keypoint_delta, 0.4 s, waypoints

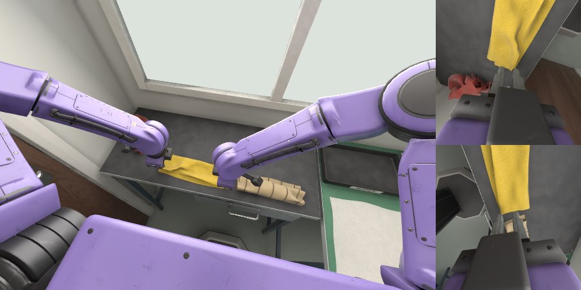R 32 606 237, 1 99 17, 22 -16 96, 22. L -210 608 307, -14 98 15, -13 13 -98, 19. Base. Head 12 58. Camera 1478, 0 85 53, 100 0 0

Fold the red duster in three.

R549481512468498489470501499 L494486525514502476487506475 B500500500
